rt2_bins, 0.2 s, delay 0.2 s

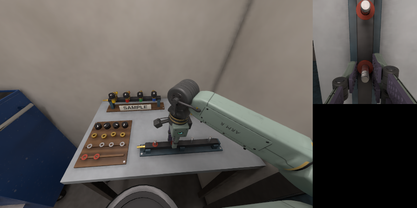R 446 -170 57, 0 0 -100, 97 -23 0, 22. Base. Camera 237 -25 468, 73 -23 -64, -30 -95 0

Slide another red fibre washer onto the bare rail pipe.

0 128 128 128 128 128 128 175 128 128 128
